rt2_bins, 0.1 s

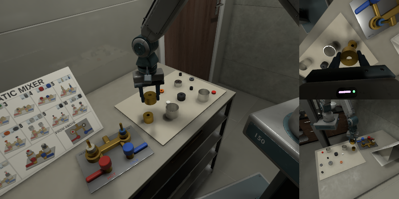R 392 -393 137, 1 -1 -100, 98 -21 1, 51. Base. Camera 542 142 571, -21 -76 -62, -94 32 -8

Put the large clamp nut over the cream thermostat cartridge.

0 146 134 130 129 128 142 161 128 128 128
